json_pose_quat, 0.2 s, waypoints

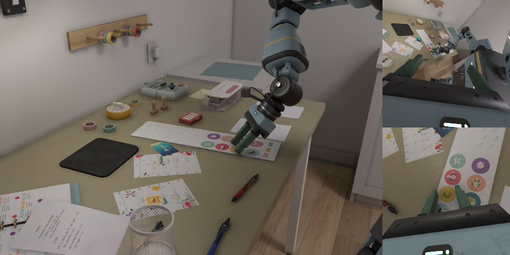R 304 -411 20, 62 -12 -78, -19 -98 0, 42. L 387 93 580, -18 -87 -45, -91 -2 41, 110. Camera 718 470 527, -27 -87 -42, -95 30 0
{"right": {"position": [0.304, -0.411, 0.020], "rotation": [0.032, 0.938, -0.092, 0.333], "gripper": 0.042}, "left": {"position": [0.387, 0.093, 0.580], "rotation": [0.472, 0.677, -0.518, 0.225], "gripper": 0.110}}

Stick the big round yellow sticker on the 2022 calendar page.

{"right": {"position": [0.305, -0.412, 0.011], "rotation": [0.027, 0.953, -0.094, 0.288], "gripper": 0.037}, "left": {"position": [0.388, 0.091, 0.580], "rotation": [0.471, 0.677, -0.518, 0.225]}}
